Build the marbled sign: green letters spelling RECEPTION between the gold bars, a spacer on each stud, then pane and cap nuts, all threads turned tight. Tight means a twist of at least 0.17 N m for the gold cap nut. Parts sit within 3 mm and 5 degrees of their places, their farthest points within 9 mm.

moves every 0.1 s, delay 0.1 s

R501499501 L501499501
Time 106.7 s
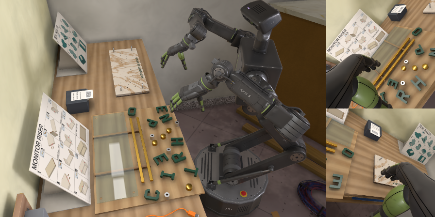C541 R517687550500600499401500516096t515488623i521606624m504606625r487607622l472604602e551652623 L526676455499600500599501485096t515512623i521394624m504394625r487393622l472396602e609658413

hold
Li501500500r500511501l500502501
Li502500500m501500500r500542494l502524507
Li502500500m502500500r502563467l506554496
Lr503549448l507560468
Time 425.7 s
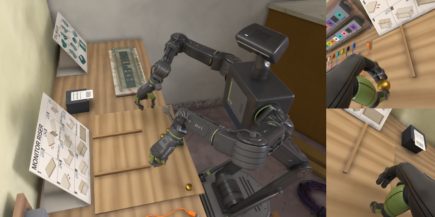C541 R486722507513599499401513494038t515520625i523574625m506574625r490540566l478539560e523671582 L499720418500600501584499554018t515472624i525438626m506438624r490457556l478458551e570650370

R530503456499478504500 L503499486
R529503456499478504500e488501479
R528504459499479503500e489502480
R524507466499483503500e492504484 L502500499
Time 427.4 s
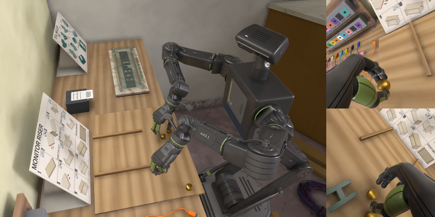C541 R503732479504600502415505447038t515520625i523574625m506574625r490540566l478539560e515676567 L500719413500600500584500554019t515471624i525438626m507437625r490457556l478458551e573652368

R501501499
hold
hold
R501502499
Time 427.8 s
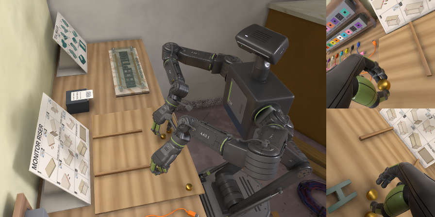C541 R503733479504600502415505447038t515520625i523574625m506574625r490540566l478539560e515676567 L500719413500600500584500554019t515471624i525438626m507437625r490457556l478458551e573652368

R501505499500501501500
R502509499
R502511499
R502512500
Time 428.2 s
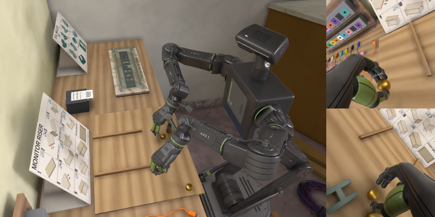C541 R503736478504600502415504448038t515520625i523574625m506574625r490540566l478539560e515679566 L500719413500600500584500554019t515471624i525438626m507437625r490457556l478458551e573652368

R501510500
R501507499
R501504499
hold
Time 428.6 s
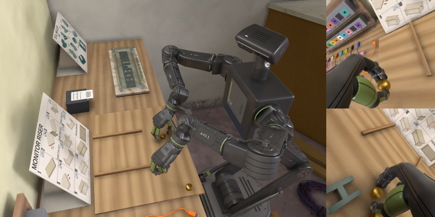C541 R503740479504600502415504448038t515520625i523574625m506574625r490540566l478539560e515681566 L500719413500600500584500553019t515471624i525438626m507437625r490457556l478458551e573652368

hold
hold
Rt500506500i500496500m500495500
hold
Rt500506500i500496500m500495500
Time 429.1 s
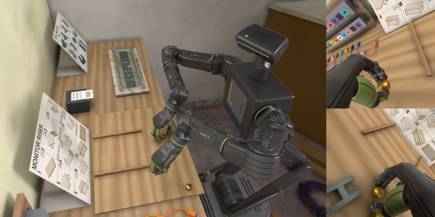C541 R503740479504600502415504448031t515525625i523571625m506570625r490540566l478539560e515681566 L500719413500600500584500553019t515471624i525438626m507437625r490457556l478458551e573652368

Rt500505500i500496500m500495500
Rt500505500i500496500m500495500
Rt500505500i500496500m500495500
Rt500500499i500496501m500499500
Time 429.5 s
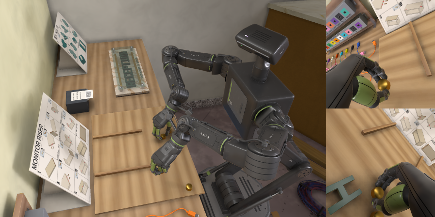C541 R503740479504600502415504448022t515529625i523566625m506565626r490540566l478539560e515681566 L500719413500600500584500554019t515471624i525438626m507437625r490457556l478458551e573652368

Rt500500499i500496500
Rt500507499i500499500m500497499
Rt501515497i500498499m500494498r500500498l501500498
Rt502519495i499495498m500492497r500500497
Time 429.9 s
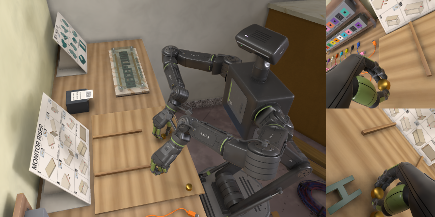C541 R503740479504600502415504448020t515530625i524565626m506565626r490540566l479539559e515681566 L500719413500600500584500554019t515471624i525438626m507437625r490457556l478458551e573652368

Rt501516495i499493498m500491497r500500497l501500497 Lt504483495i497512496m499506497
Rt501516495i499492497m500490496r500500497
Rr500500497l501500498
Ri499493498r500500497l500500498
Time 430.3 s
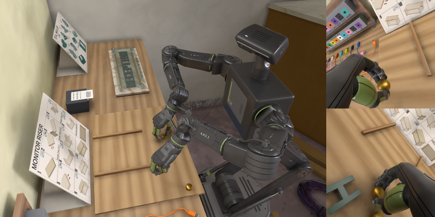C541 R503740479504600502415504448018t515531624i524564625m507565626r490540562l479539556e515681566 L500719413500600500584500554019t516472624i524438626m506438624r490457556l478458551e573652368

Rt501513496i499495499m499492497r500500497l500500498
Rr500500497l500500498
R501498499r500501497l500501498 L501499499
R501494499l500501498 L501496499
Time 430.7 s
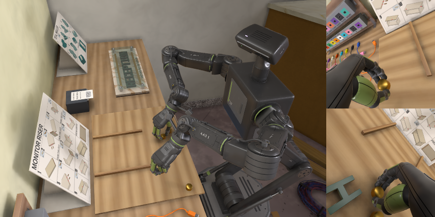C541 R503740479504600502415504448019t516531624i524565625m506565626r490540558l479540553e515681566 L500719413500600500584500554019t516472624i524438626m506438624r490457556l478458551e573652368

R502486499 L502494499t501483495m500504499
R502478499r500501499l500501498 L502494499
R501472499501500501500e502482504 L502495499
R501469499
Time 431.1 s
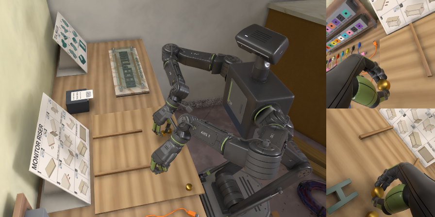C541 R503731479503600502415504448019t516531624i524565625m506565626r490541557l478541551e515675566 L500717413500600500584500554019t515471624i524438626m506438625r490457556l478458551e573651368

R502469498i499494498m500491497r499501499
R502470499t500515496i499493498
R501475499t501517495i499492498m500490496r500502499
R501483499m500489496
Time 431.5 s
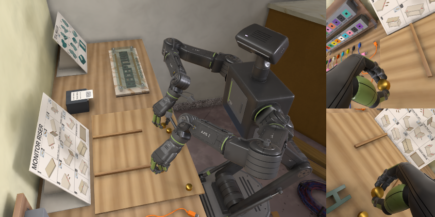C541 R503719479503600502415504448018t515531625i524564625m506565626r490542556l478541551e516668566 L500717413500600500584500554019t515471624i524438626m506438625r490457556l478458551e573651368

R502491499
hold
R501499499
hold
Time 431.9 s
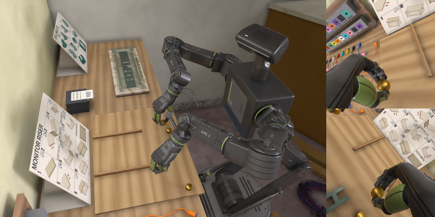C541 R503716479503600502415504448018t515531625i524564625m507565626r490543556l478541551e516667566 L500717413500600500584500554019t515471624i524438626m506438625r490457556l478458551e573651368

hold
B500498500
B499493500
B499486500
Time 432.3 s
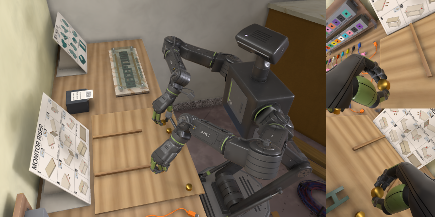C541 R503716479503600503415504448018t515531625i524564625m507565626r490543556l478541551e516667568 L500717414500600501584500554019t515471624i524438626m506438625r490457556l478458551e573651369

B498478500
L501499502 B497470500
B496464500
B496458501
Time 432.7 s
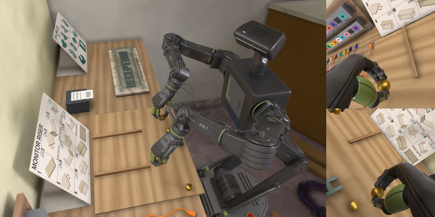C541 R503716491502600503415503448018t515531625i524564625m507565626r490543556l478541551e515667581 L500717426499600501584500554019t515471624i524438626m506438625r490457556l478458551e571650382

B495452501
B495446501
B495442500
B494438501
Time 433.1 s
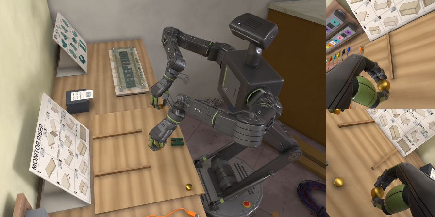C541 R499717514503600503415504448018t515531625i524564625m507565626r490543556l478541551e512668604 L496717449500600501584500554019t515471624i524438626m506438625r490457556l478458551e567650406

B493435501
B493434501
B494433500
B494432500
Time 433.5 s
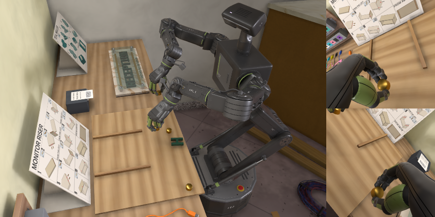C541 R497716543503600503415504448018t515531625i524564625m507565626r490543556l478541551e509668632 L494717478499600501584500554019t515471624i524438626m506438625r490457556l478458551e565650434

B494433501
B493434501
B493436501
B494439501
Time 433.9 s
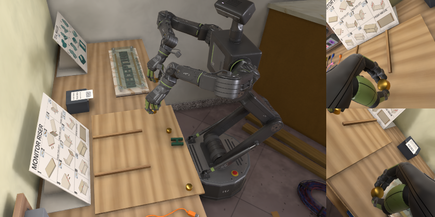C541 R493717572503600502415504447018t515531625i524564625m507565626r490543556l478541551e506668661 L490717507500600500584500554019t515471624i524438626m506438625r490457556l478458551e562650464

B495444501
B495449500
B495453500
B496459500
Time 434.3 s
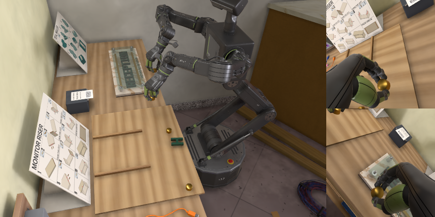C541 R490717595503600502415504447018t515531625i524564625m507565626r490543556l478541551e503668684 L488717530500600500584500554019t515471624i524438626m506438625r490457556l478458551e560650487

B497465501
B498473501
B498480500
B499487500
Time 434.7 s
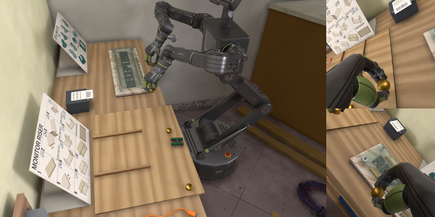C541 R489717608503600502415504447018t515531625i524564625m507565626r490543556l478541551e501668697 L486717543500600500584500554019t515471624i524438626m506438625r490457556l478458551e558650499

hold
Lt501483495m500505498
hold
hold
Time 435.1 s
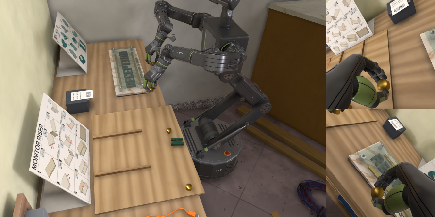C541 R489716608503600503415504447018t515531625i524564625m507565626r490543556l478541551e501668698 L486717543500600501584500554018t514471624i524438626m506437625r490457556l478458551e558650500

hold
hold
R498499507500497500500 L499499504500496500500
R494500513500494500500 L498500508500491500500
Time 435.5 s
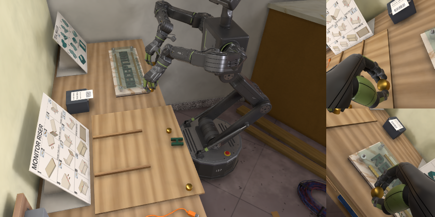C541 R488716610503600503416504446018t515531625i524564625m507565626r490543556l478541551e501668699 L486717544499600501583500556018t513471624i524438626m506437625r490457556l478458551e557650501

R488501525499489500500 L495500515499482500500
R483501536499484501500 L493500521499475500500
R479501543499481501500 L491501525499471500500e462493539
R478501545499479501500 L491501525499469501500t504484496m500506498e463496543
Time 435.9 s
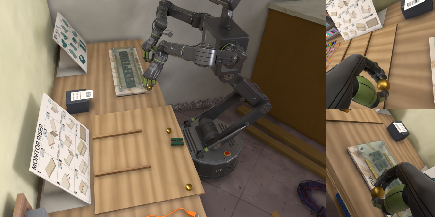C541 R481717624502600503430503429018t515531625i524564625m507565626r490543556l478541551e510673716 L483718552500600500559500581018t513471624i524438626m506437625r490457556l478458551e544648514

R478501545499479501500 L491501525499468501500e466501543
R479502544500479501500 L491502525500468500500e469507543
R478501544500478501500 L490502524500468501500e472510543
R478501544500478500500 L490501524500469501500e476512542
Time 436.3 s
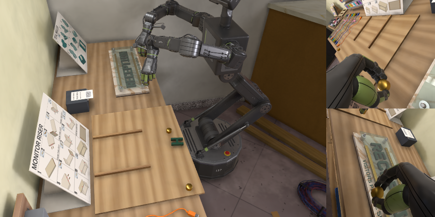C541 R471719644501600502456502410018t515531625i524564625m507565626r490543556l478541551e521677728 L478719563499600500514501599019t515472624i524438626m506438625r490457556l478458551e530650533

R478501544500479501500 L491501524500469500500e479514541
R478502544500478501500 L491502524500469500500e481516542
R478501544500478501500 L491503523500470501500e484517541
R479502544500478500500 L492505521500473501500e486526534
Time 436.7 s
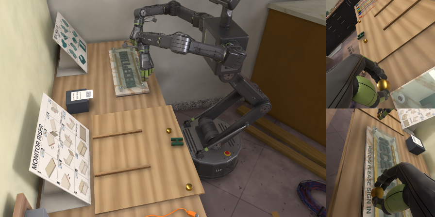C541 R461720664500600501487501401018t515531625i524564625m507565626r490543556l478541551e522679730 L474721575500600499467501594019t515472624i524438626m506438625r490457556l478458551e523656551

R478502543500478500500 L494509514500481501500e490527522
R478502543500479500500 L497513507500489501500e494521513
R479502542500479501500 L500512502500495501500e496514507
R480503539500480501500 L501508500e498510502
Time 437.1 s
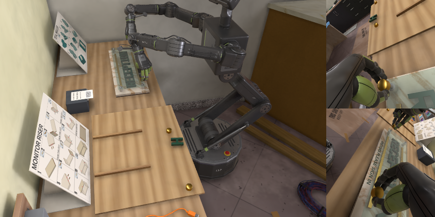C541 R452721683500600499519499402018t515531625i524564625m507565626r490543556l478541551e515680723 L473726579500600499449501586019t515472624i524438626m506438625r490457556l478458551e519665557

R485506530501485500500 L501503499e499505501
R491510519501490500500
R497510509 Lt502483495m500505498
R500507502
